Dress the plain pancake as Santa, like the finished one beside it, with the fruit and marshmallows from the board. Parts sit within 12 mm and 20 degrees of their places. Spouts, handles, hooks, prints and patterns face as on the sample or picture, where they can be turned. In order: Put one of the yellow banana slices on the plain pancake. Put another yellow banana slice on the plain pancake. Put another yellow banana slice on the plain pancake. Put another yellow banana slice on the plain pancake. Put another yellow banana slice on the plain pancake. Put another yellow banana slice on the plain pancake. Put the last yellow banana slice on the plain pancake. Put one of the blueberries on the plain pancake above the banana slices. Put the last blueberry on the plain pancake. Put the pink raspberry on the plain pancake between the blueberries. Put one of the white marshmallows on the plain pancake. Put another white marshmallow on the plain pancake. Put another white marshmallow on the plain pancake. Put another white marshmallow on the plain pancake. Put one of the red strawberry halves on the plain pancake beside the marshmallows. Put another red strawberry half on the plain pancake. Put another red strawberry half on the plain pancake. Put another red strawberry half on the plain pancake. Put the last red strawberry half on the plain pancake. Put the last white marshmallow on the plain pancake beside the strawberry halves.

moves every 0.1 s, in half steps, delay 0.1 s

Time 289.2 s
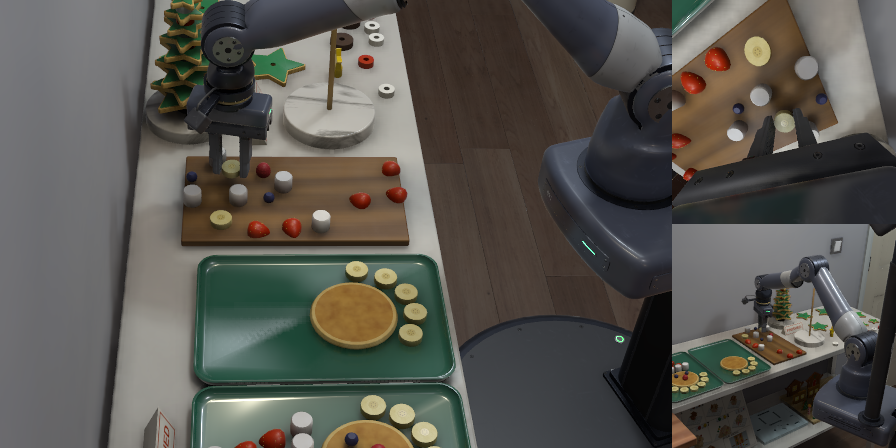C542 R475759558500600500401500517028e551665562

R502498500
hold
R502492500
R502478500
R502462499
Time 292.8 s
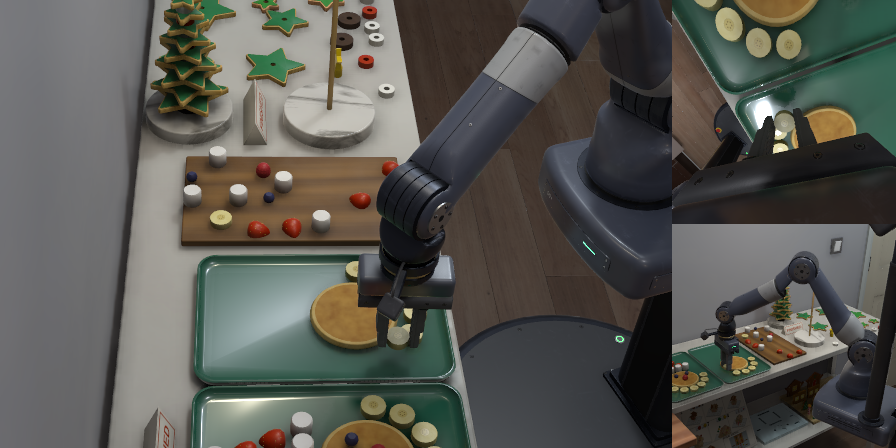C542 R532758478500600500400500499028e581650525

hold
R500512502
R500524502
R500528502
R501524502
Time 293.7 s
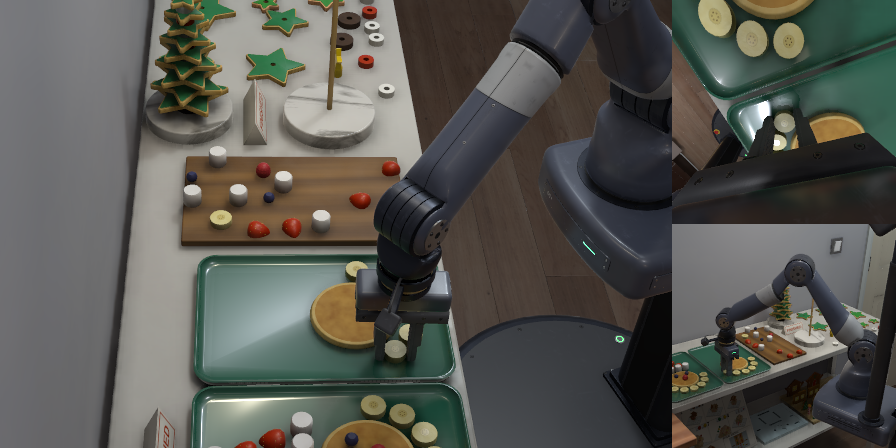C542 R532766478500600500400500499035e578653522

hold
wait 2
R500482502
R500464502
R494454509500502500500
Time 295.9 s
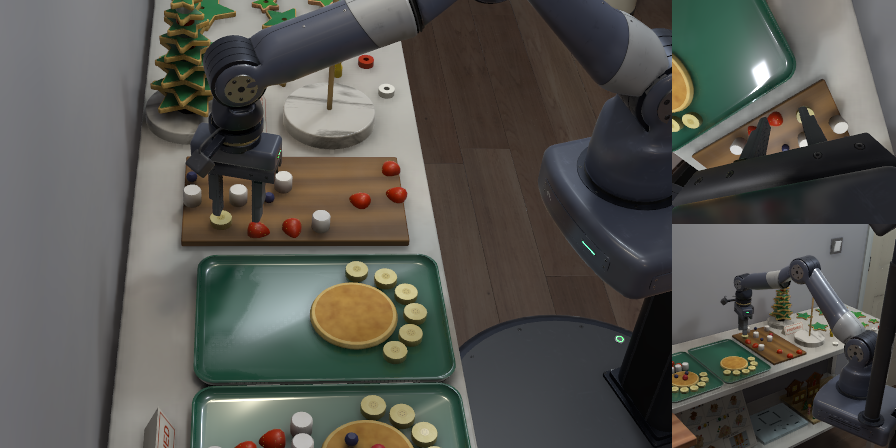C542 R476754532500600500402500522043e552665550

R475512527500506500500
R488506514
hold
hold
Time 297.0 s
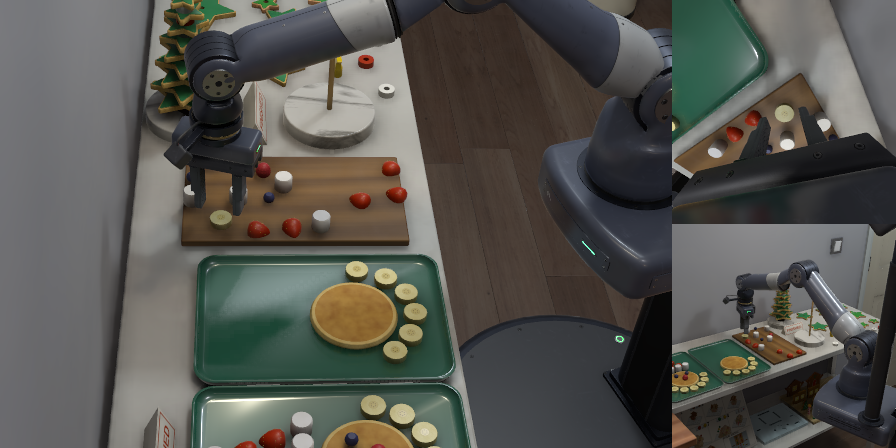C542 R473756535500600500403500524043e550669551

R503502503500494500500
R504506507500488500500
R502514507500488500500
R503520505500492500500
R503524503
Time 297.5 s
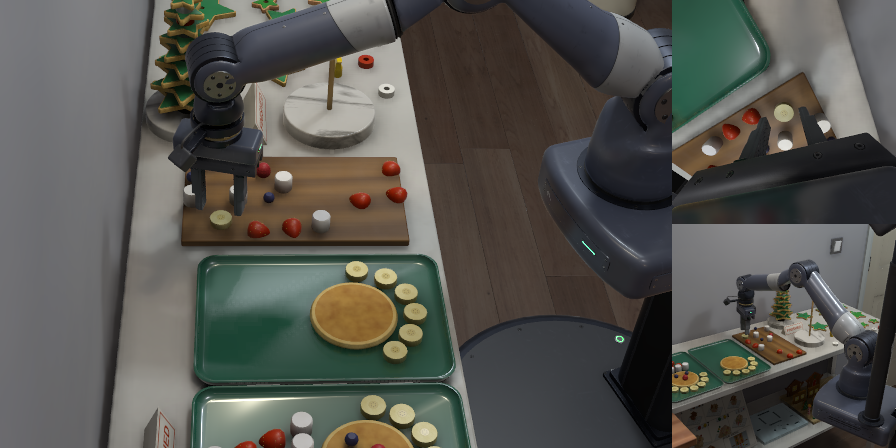C542 R473759536500600500402500517043e549669551

R502522500
R502516500
R502510500
hold
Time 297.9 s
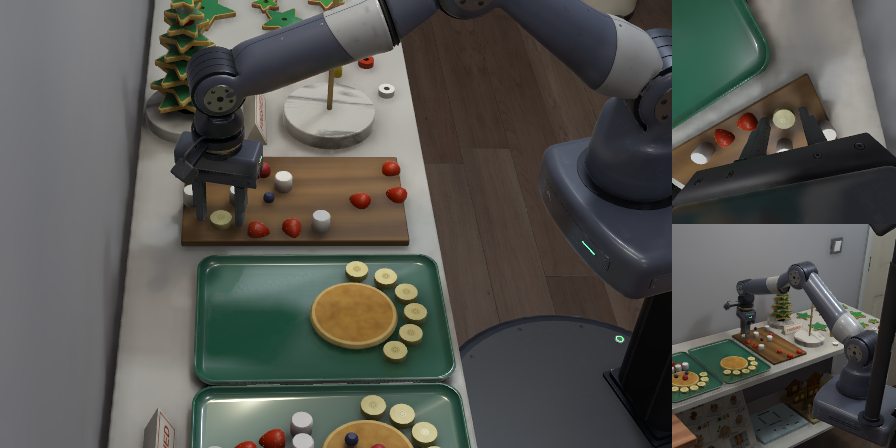C542 R473763536500600500401500517043e548671551

hold
R502498500500500502485
hold
hold
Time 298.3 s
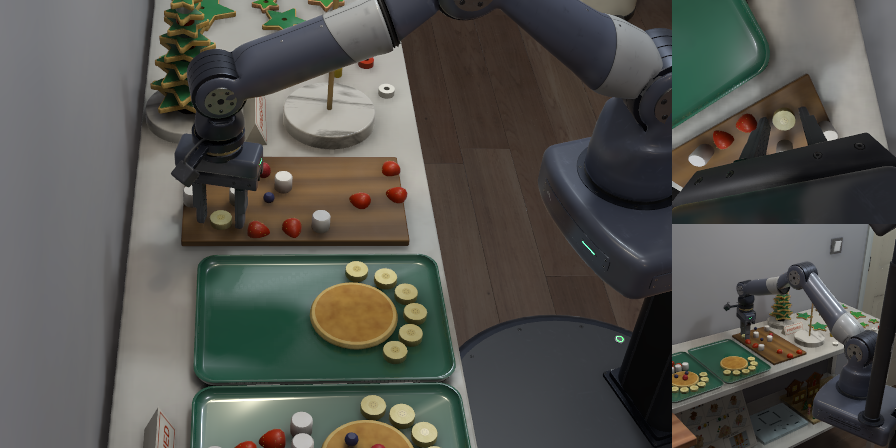C542 R473764536500600500401500517038e548671551

hold
hold
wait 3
R501482502
R502464500
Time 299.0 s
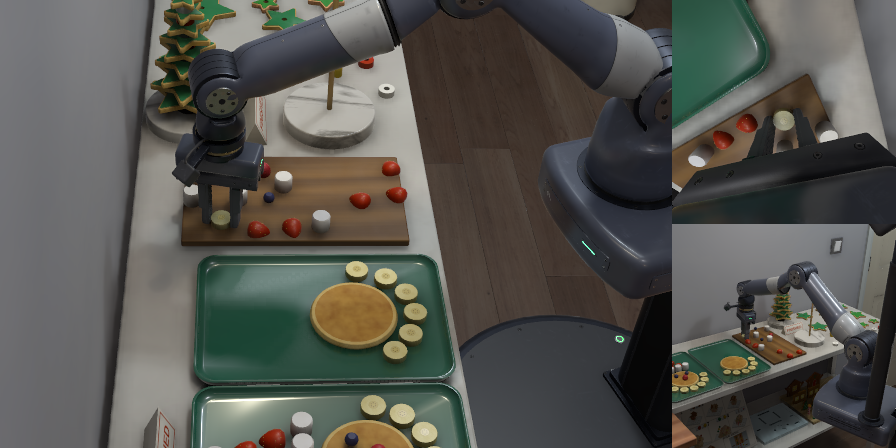C542 R473763536500600500401500517029e549670551

R502472500
hold
R500498500
hold
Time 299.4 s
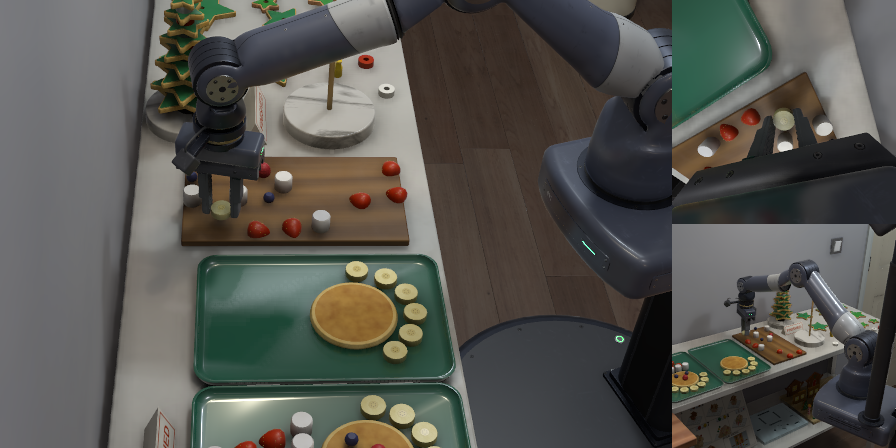C542 R473759536500600500401500517029e550669551

R502498500
hold
hold
R502480500
R502462500
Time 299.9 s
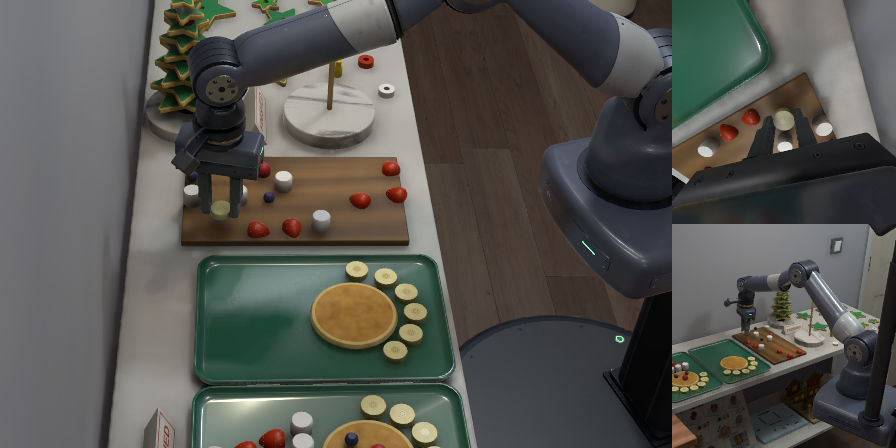C542 R473758536500600500401500517029e550668551

R506454493500502500500
R514456485
R529462466500504500500
R544474449500506500500
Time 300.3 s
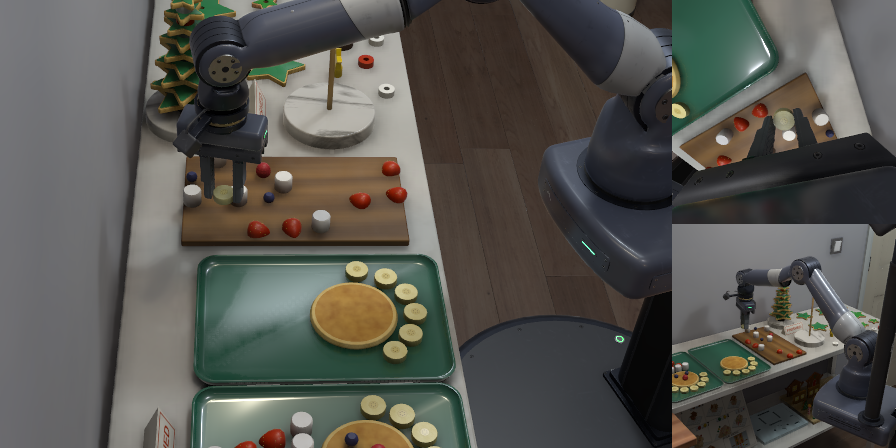C542 R476748532500600500402500519029e554663550

R556486434500506500500
R562494425500506498500
R565498422
R563500423500504500500
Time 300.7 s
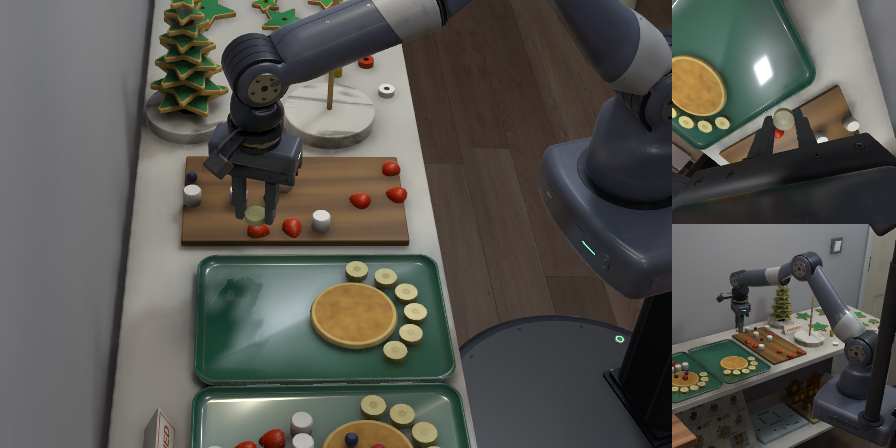C542 R489747516500600500403500522029e562657543

R565498422500506500500
R565498424500506500500
R563496423498506500500
R563502423498506500500
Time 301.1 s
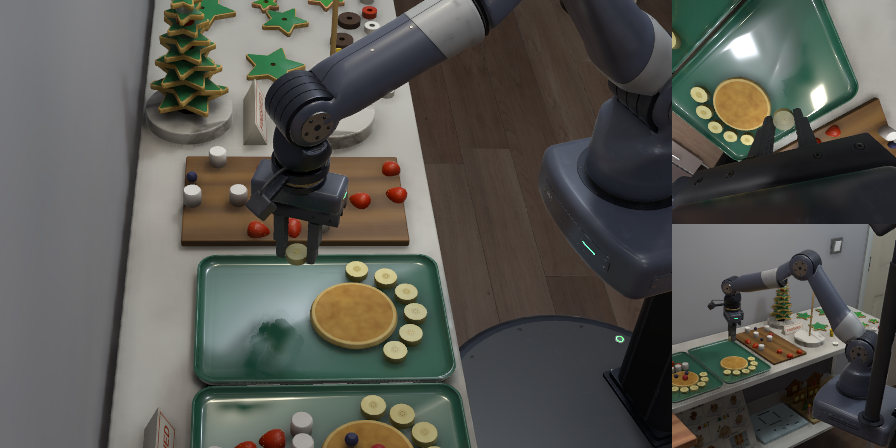C542 R503747499500600500404500527029e569653535

R565530422
R565554424500504500500
R559546432500506500500
R550526441498506500500
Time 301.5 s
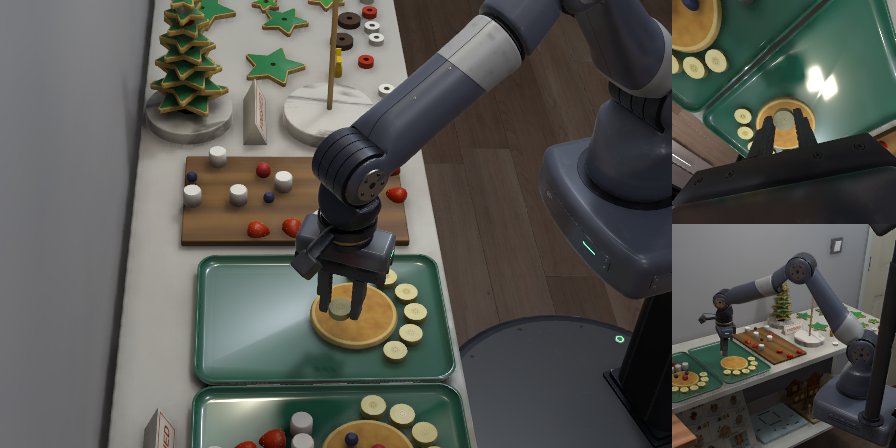C542 R517755482500600501405500531029e574654526

R538514458498504500500
R523512473500504500500
R511506488
hold
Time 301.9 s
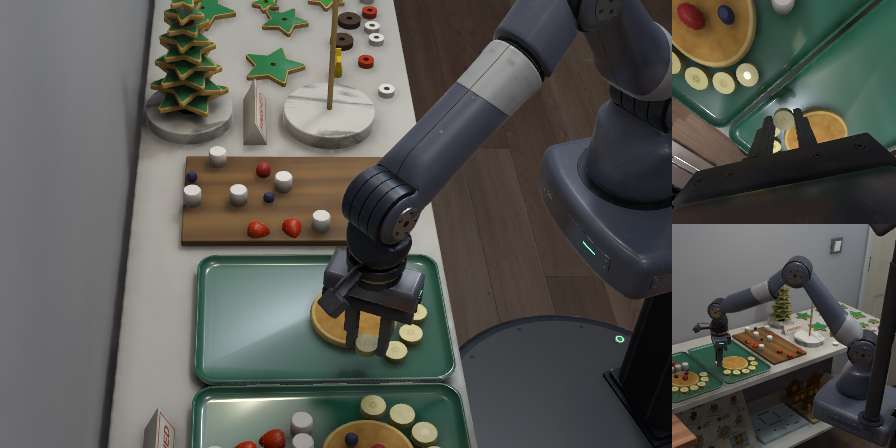C542 R522758474500600501406500533029e575656522

hold
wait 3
R501498504
R500498506
hold
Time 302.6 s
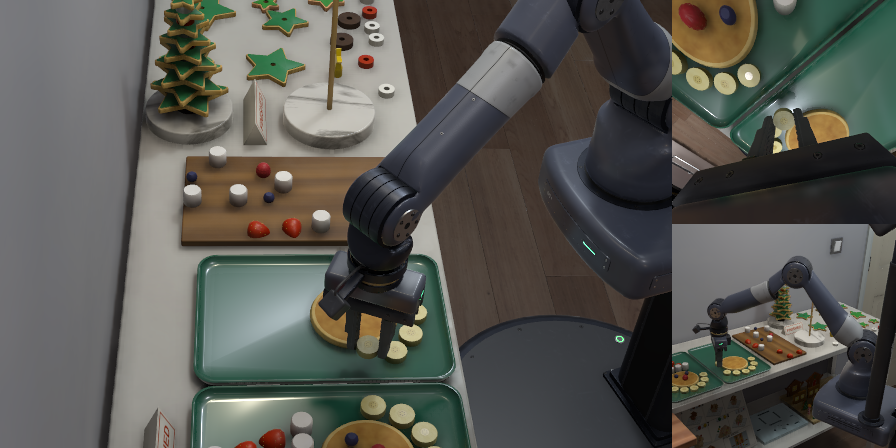C542 R522758475500600500406500533029e575655522

hold
hold
R500510500
R500522500
R501526502
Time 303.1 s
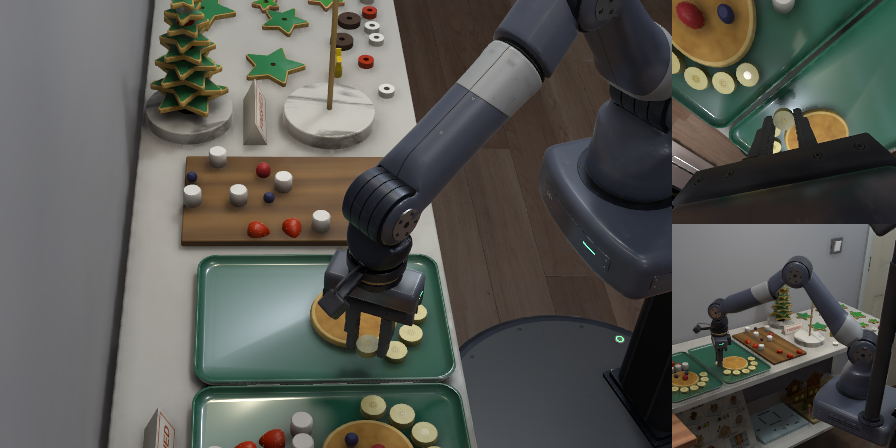C542 R522760475500600500406500533029e575657521

R501522502
R501516502
R501510502498500500505
R501504502
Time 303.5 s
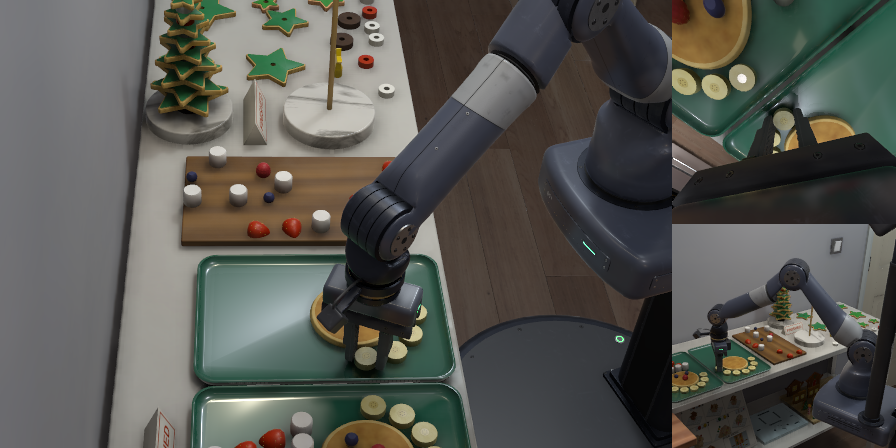C542 R522765475500600500406500533030e573658521

hold
hold
R501482502
R500464502
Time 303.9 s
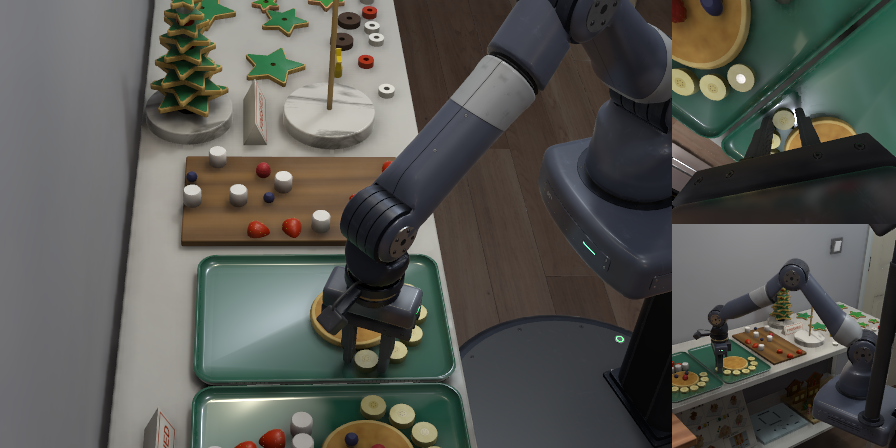C542 R522764475500600500406500533034e574658521

R496454509500502500500
R489452520500504500495
R474458539500508500500
R458468558500510500500
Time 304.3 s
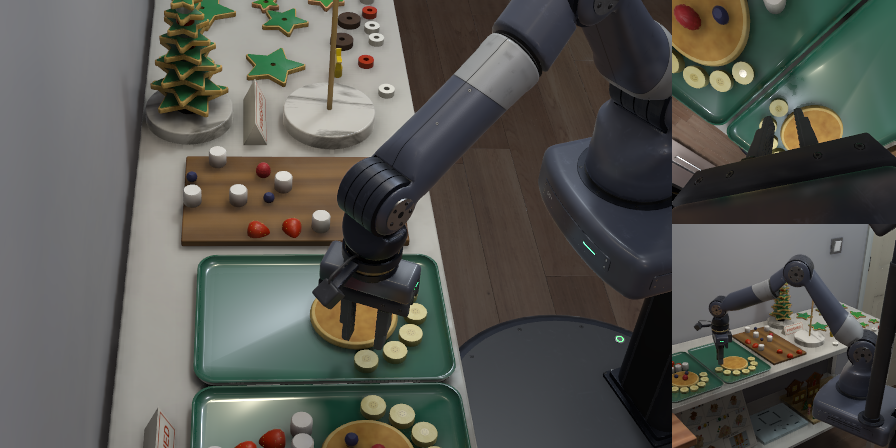C542 R519755479500600500407500536029e575654525

R448484573500508500500
R442494582500508500500
R441498586500508500500
R440498588500508500500
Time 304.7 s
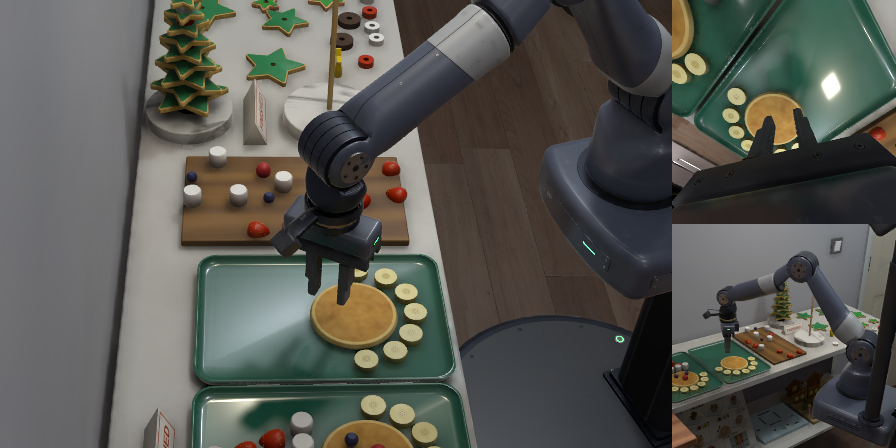C542 R507753496501600499409501542029e570653534

R441500586500510500500
R441500586501510502500
R441498584501508502500
R439498586500508500500
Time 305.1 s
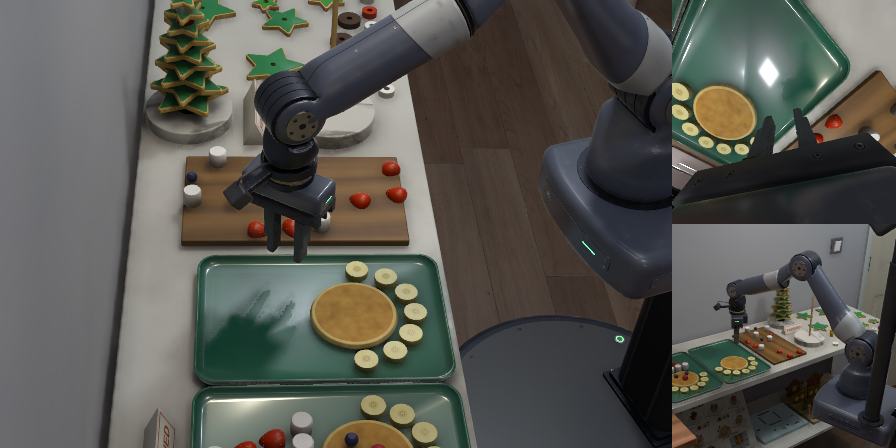C542 R493752515500600500413500549029e563656542

R439500586500508500500
R441500584500508500500
R443500585500510500500
R441500586501510502500
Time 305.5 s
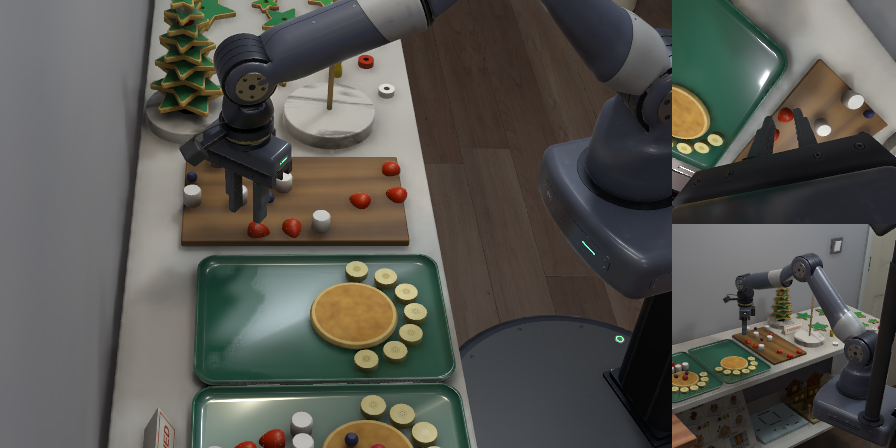C542 R479753533501600499416501554029e555662551

R439498584501508502500
R442500582500508500500
R447508577500510500500
R454514569500508500500
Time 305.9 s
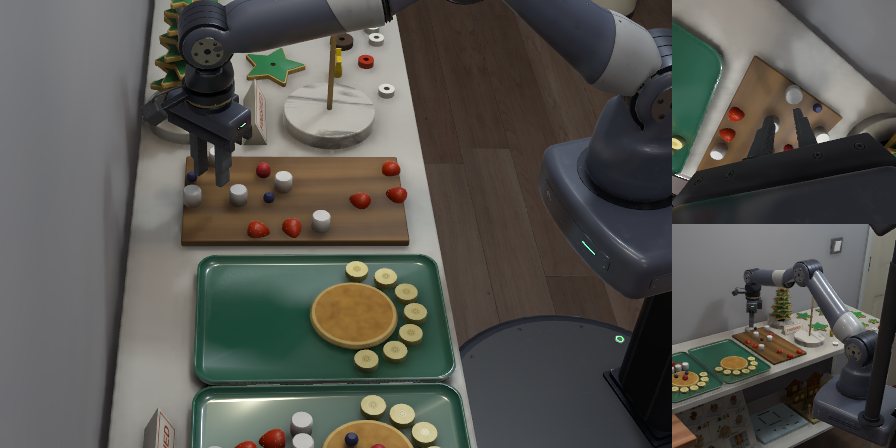C542 R466754551501600500420501560029e547672559

R467514549500508502500
R480512530501506502500
R493506513
R499502504
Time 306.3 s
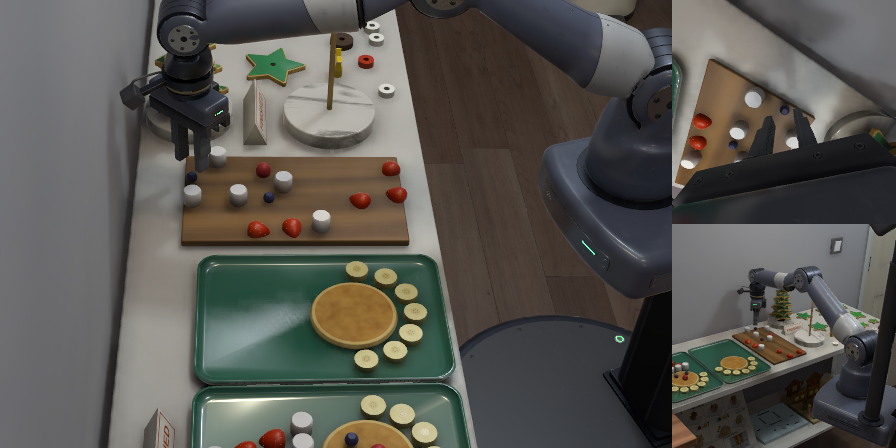C542 R461756559500600500422500563029e543678562

hold
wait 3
R502498499
R503498497
hold
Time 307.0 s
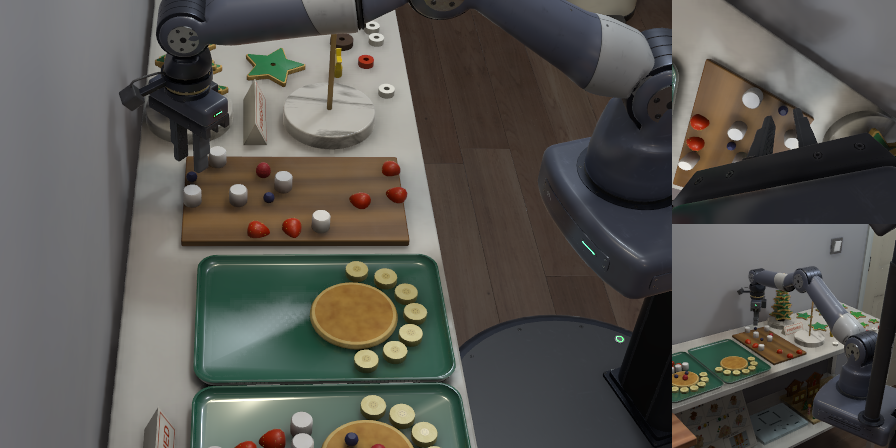C542 R461756559500600500422500563029e543678562

hold
hold
R502510500
R502522500
R502528500
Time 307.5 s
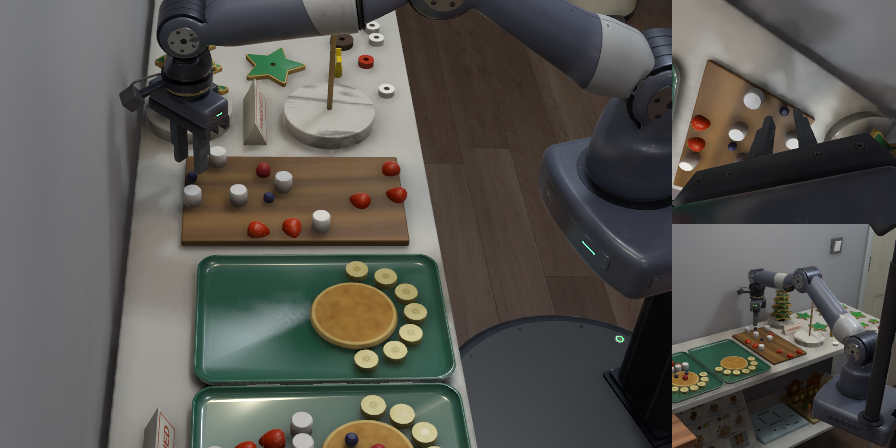C542 R461758558500600500422500563029e542679562

R501524502500502500500
R502518500
R502510500
R500504500
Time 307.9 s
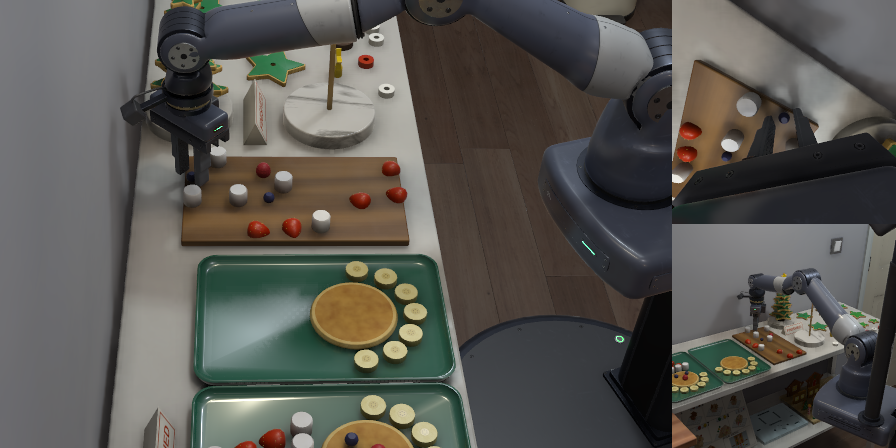C542 R461763558500600500423500564029e542681562

hold
R502498500
R502498500500500500486
R502498500
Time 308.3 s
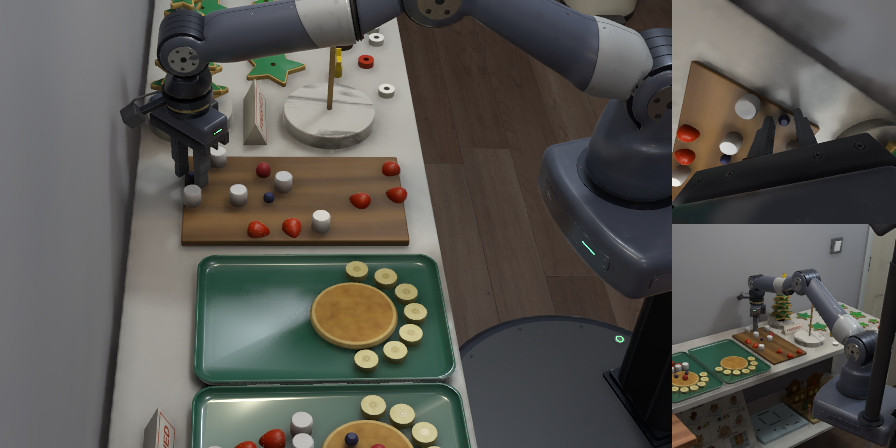C542 R461764558500600500423500564028e541681562

R502498500
hold
hold
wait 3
R502480500
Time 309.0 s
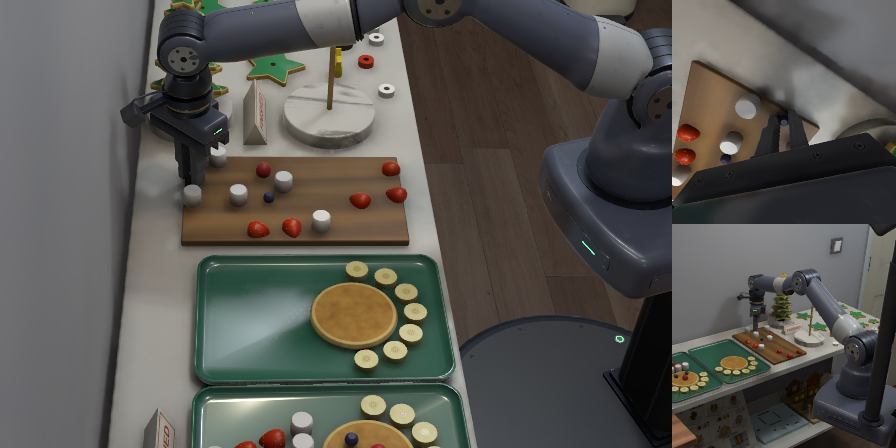C542 R461763558500600500423500564015e541681562

R502462500
R506454493
R515456483
R529462466
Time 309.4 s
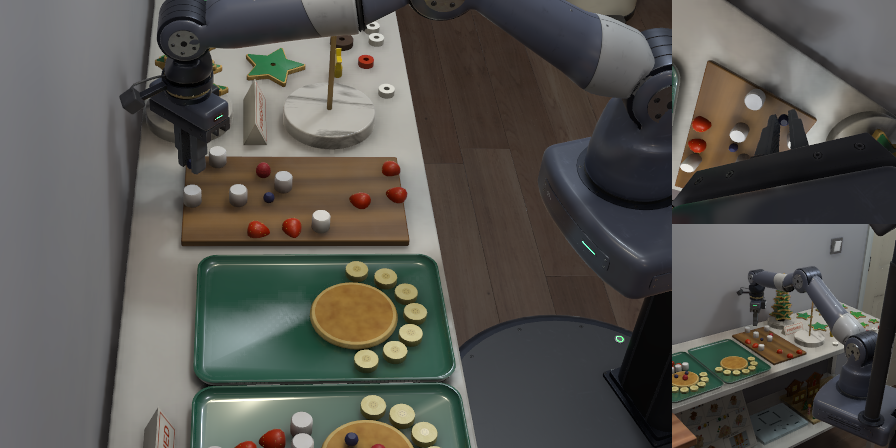C542 R462755557500600500423500564015e544676561

R542474449
R552486433
R559494424
R561498423
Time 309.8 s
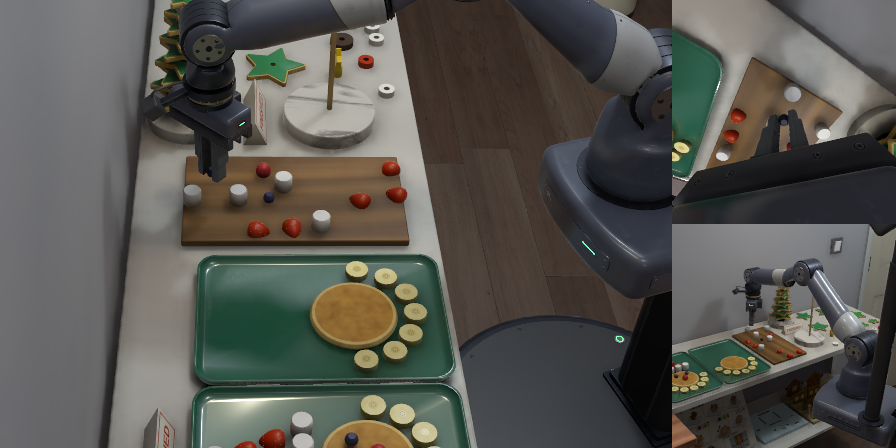C542 R473751543500600500423500564015e551665555

R563498421
R561496423
R561496423
R561498423
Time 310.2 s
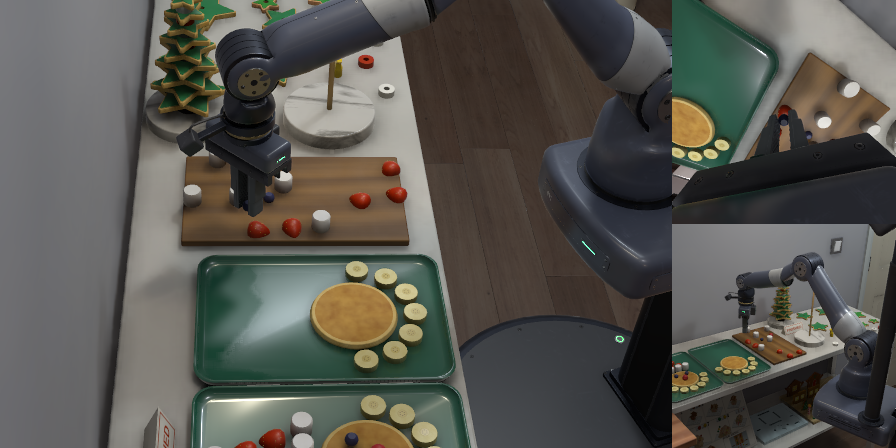C542 R486751525500600500423500564015e559658547

R561498423
R561498423
R561500423
R561506423
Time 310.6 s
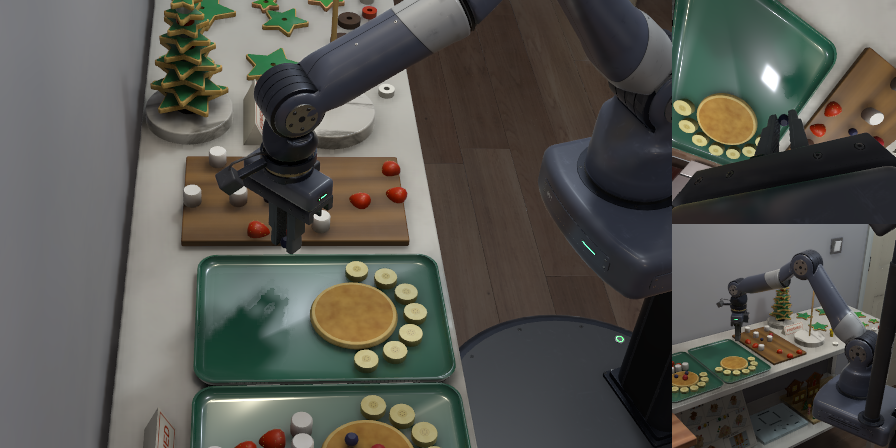C542 R499751508500600500423500564015e567654539

R561514425
R557516430
R548514440
R538514456
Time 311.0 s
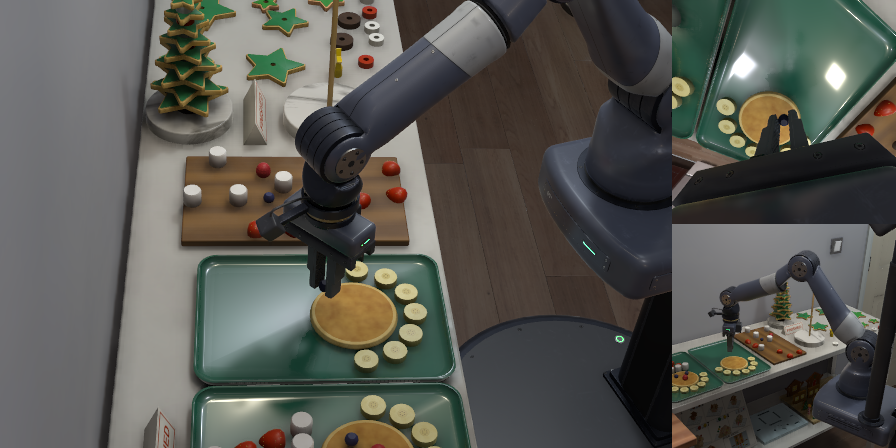C542 R512755492500600500423500564015e572653531

R523512473
R511506488
hold
hold
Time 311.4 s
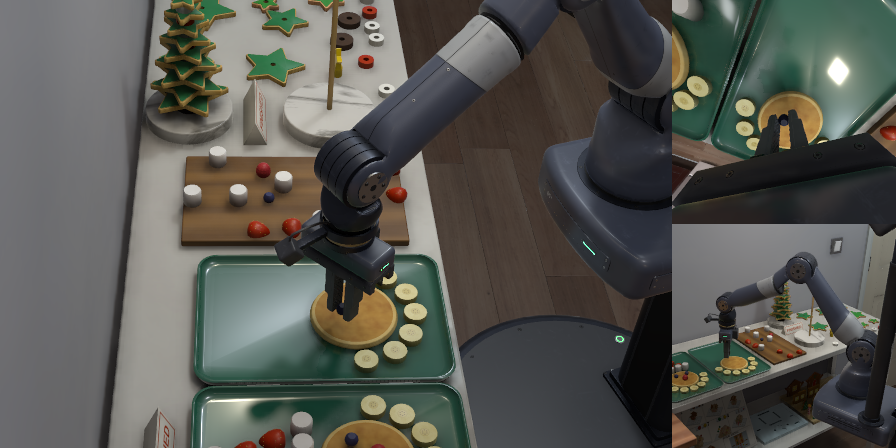C542 R515757488500600500423500564015e572653529

hold
hold
R501498504
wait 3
R500510502
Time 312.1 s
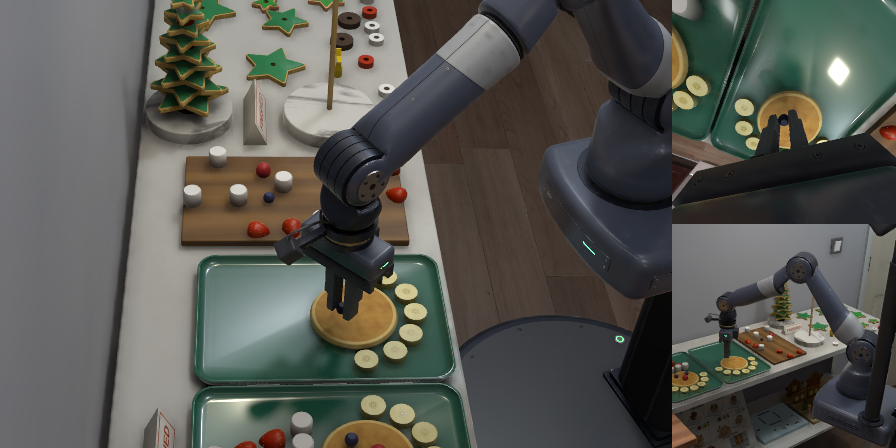C542 R515757489500600500423500564015e572653529

R501520504
R501522504
R501518502
R502514500
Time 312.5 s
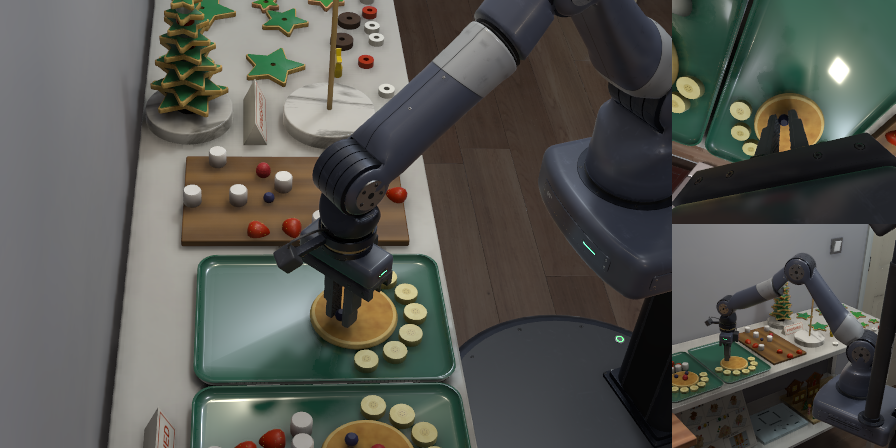C542 R514761489500600500423500564015e571655528

R502508500500498502509
hold
R500500502500500500500
hold
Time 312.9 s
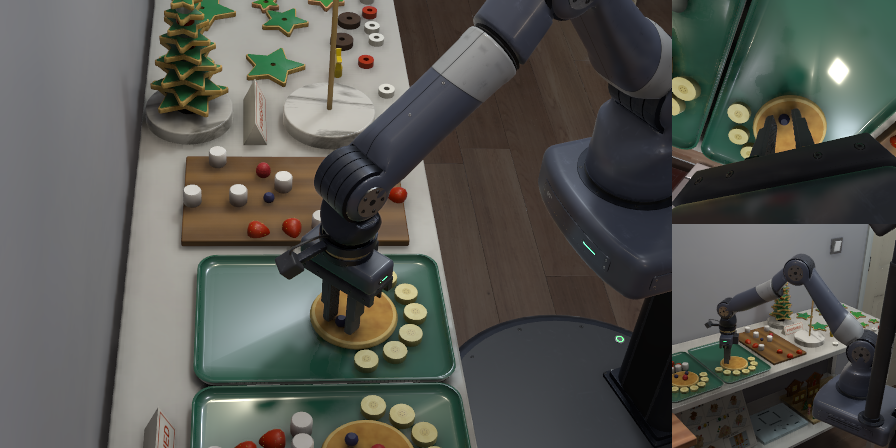C542 R514763489500600500423500563024e570656528

R501498502
hold
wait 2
R501482502
R500464502
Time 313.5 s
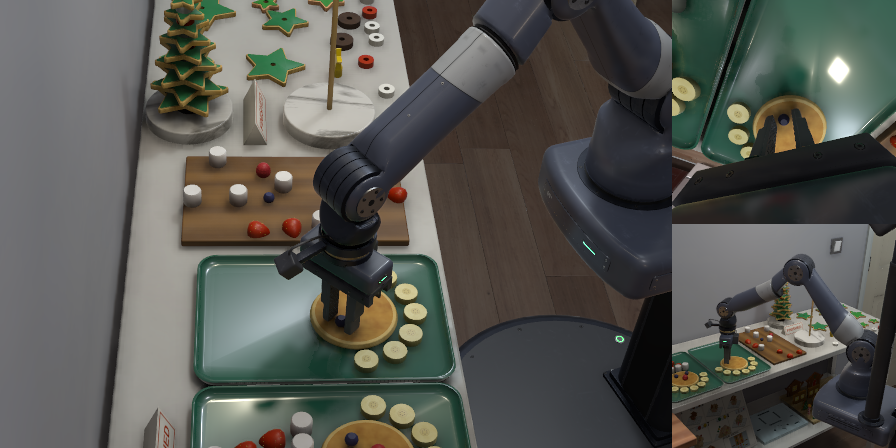C542 R514762489500600500423500563024e571655528

R498452510
R493452521500500500503
R485462542
R476476562
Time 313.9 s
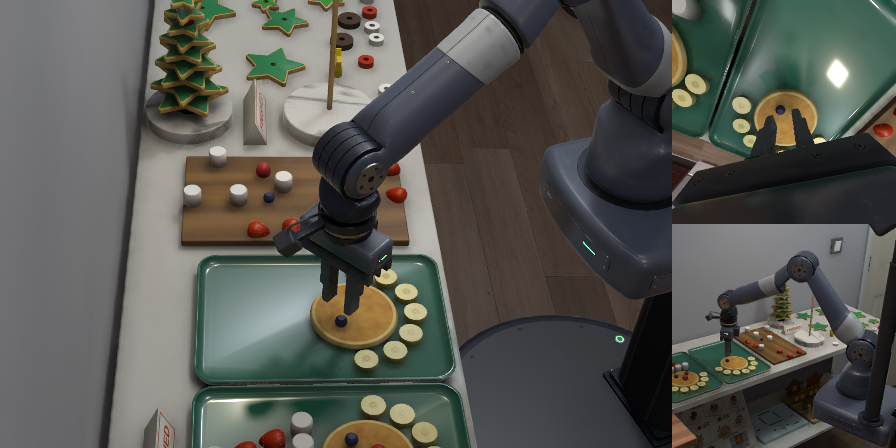C542 R513753492500600500423500563027e573651533

R470488579
R465494588
R464498592
R464500592
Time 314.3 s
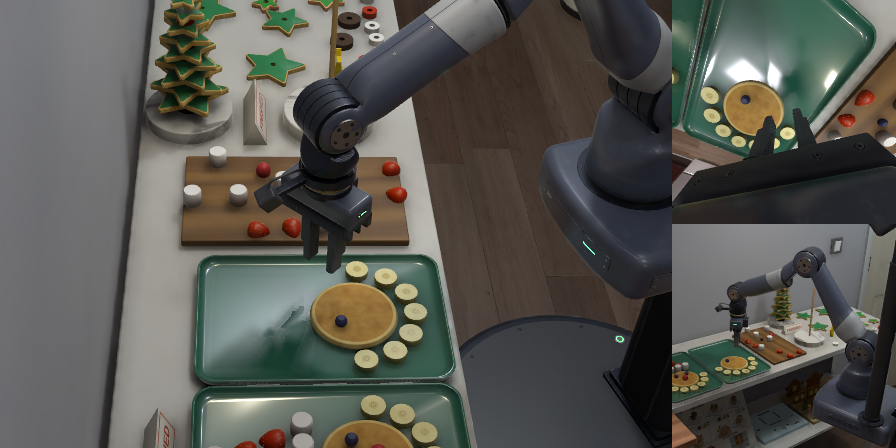C542 R506751509500600500423500563027e570649541

R464500592500500500500
R464500592
R465506590
R465514588
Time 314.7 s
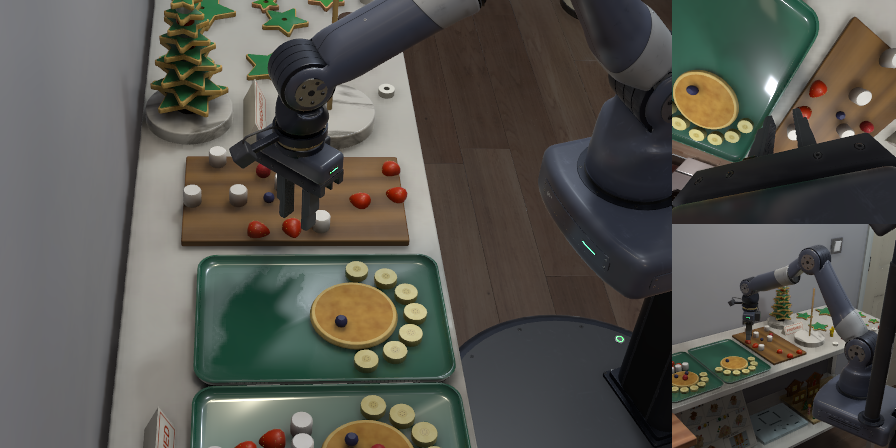C542 R498751529500600500423500563027e566650550

R467518582
R472516571
R480516555
R487512534
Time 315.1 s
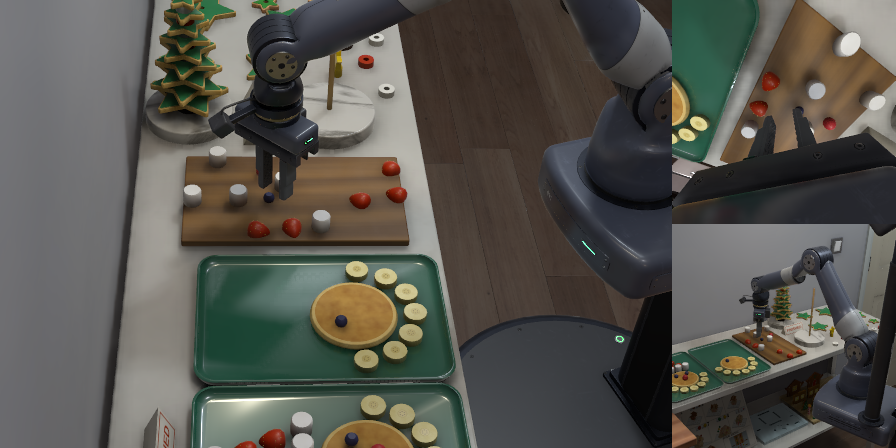C542 R490755546500600500423500563027e561654557

R496506516
R501502504
hold
R502498500
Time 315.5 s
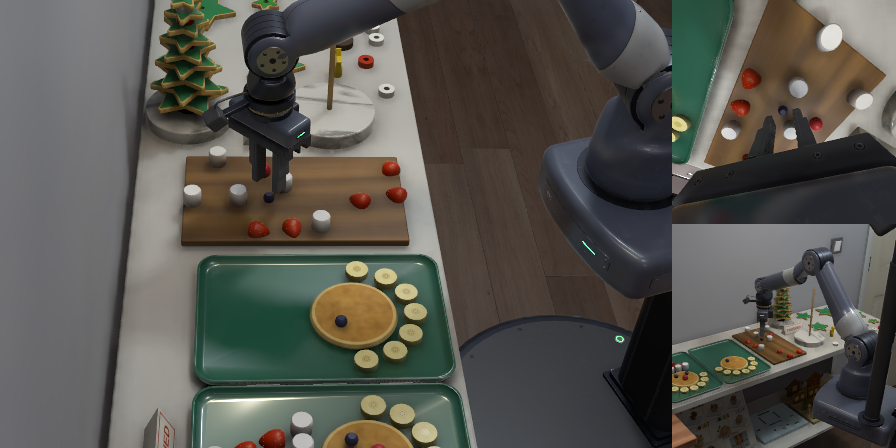C542 R489756549500600500423500563027e560654558

hold
hold
R502498499
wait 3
R502512500
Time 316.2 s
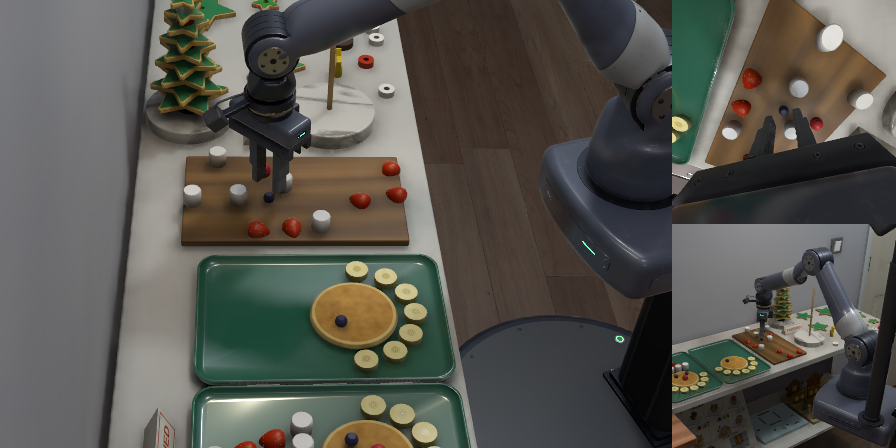C542 R489756549500600500423500563027e560654558

R502524499
R502528499
R502524500
R501518502
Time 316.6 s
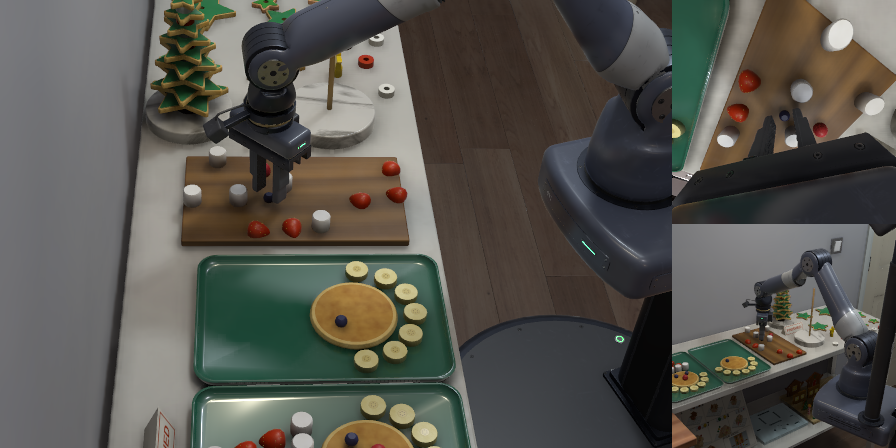C542 R489762548500600500423500563027e558657557

R501510502
R502504500
hold
hold
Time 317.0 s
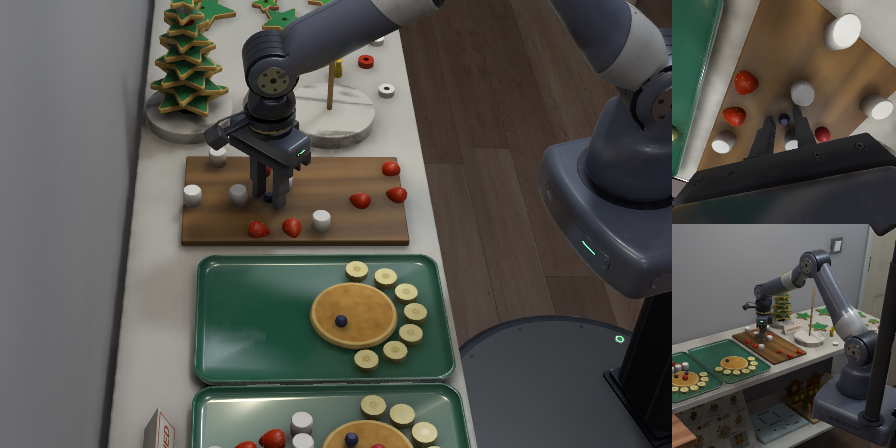C542 R489764548500600500423500563027e558657557

R502498500500500500487
hold
hold
hold
hold
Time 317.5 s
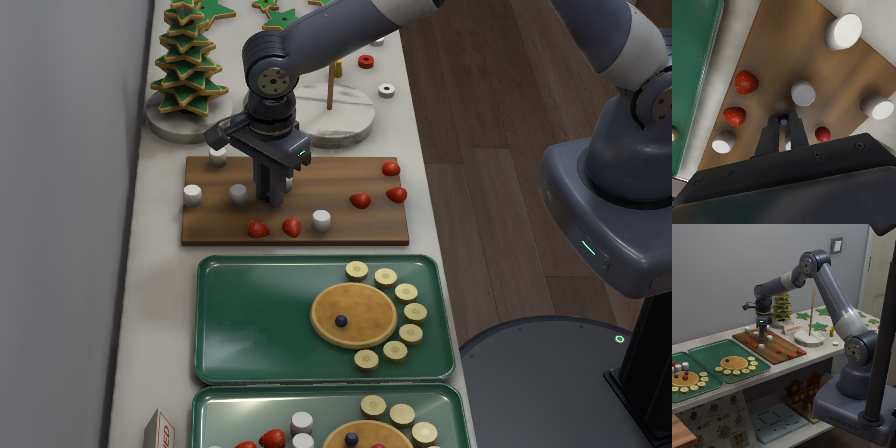C542 R489764548500600500423500563015e558657557

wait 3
R500480502
R502462500
R506454493
R511456482
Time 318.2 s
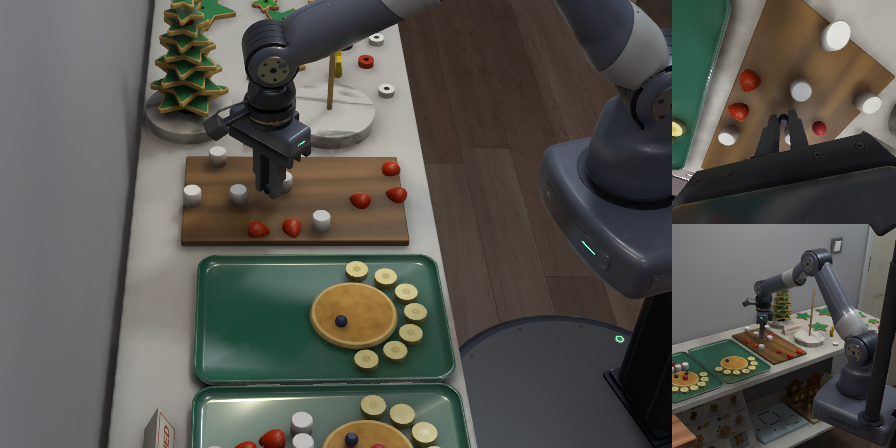C542 R490757548500600500423500563015e560655557

R520462462
R531474442
R540486425
R544496418
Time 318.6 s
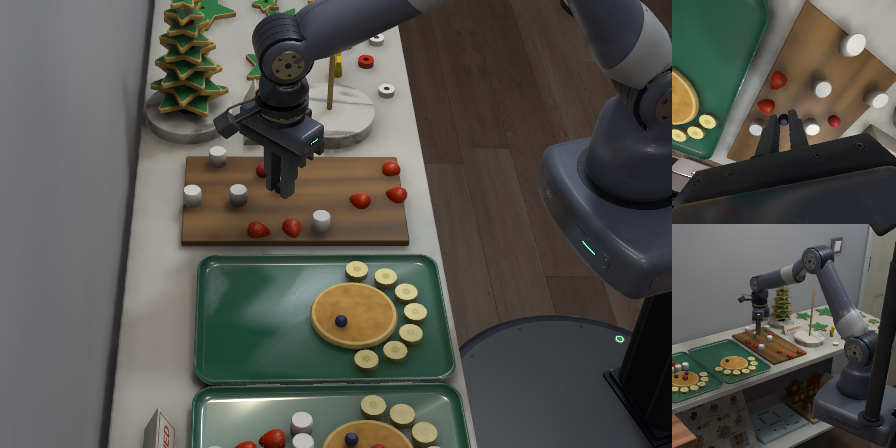C542 R496752536500600500423500563015e566650552

R545498412
R545500412
R545504414
R547512415
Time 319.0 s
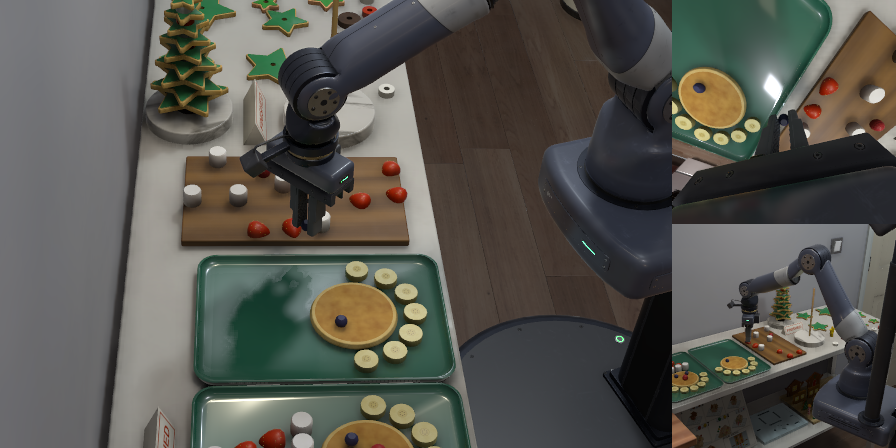C542 R505752516500600500423500563015e571649543

R543516422
R536516433
R525514451
R516512469
